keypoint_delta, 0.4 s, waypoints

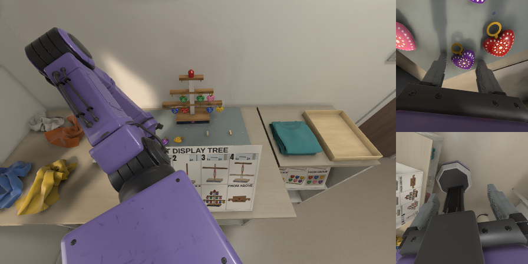R 378 318 -44, 0 100 0, 54 0 -84, 94. L -241 682 394, -13 98 -16, 77 0 -63, 57. Base. Head 57 52. Camera 710, 0 78 62, 100 0 0

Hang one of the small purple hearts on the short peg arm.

R500500500 L502488500483502520513499495 B500500500
